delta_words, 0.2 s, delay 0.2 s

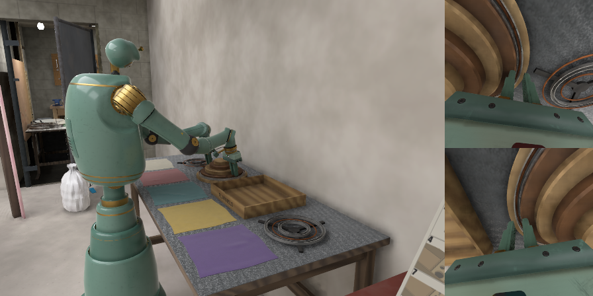R 60 489 1581, 16 98 10, -55 0 84, 16. L -83 489 1791, 15 98 11, -56 -1 83, 16. Base. Camera 540, 0 22 98, 100 1 0

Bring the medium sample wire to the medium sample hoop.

R up 14 tipaway 0 L up 13 tipaway 0 B500500500
